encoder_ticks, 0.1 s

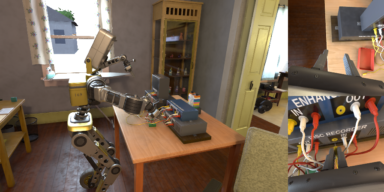R joints 89 65 -108 125 -148 60 81, 487 -249 868, 70 -1 -71, -1 -100 0, 10. L joints 124 82 -102 102 -82 80 3, 460 407 1052, 48 -15 -87, -30 -95 0, 45. Torso joints 351. Base. Camera -33 -1261 1409, 33 89 -31, 94 -34 2
3059,2786,819,3475,367,2733,2973,10,3455,2985,884,3206,1110,2955,2077,45,351,0,0,2048

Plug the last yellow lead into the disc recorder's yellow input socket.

3051,2774,820,3452,365,2720,2972,8,3455,2985,884,3206,1110,2955,2077,45,350,0,0,2048
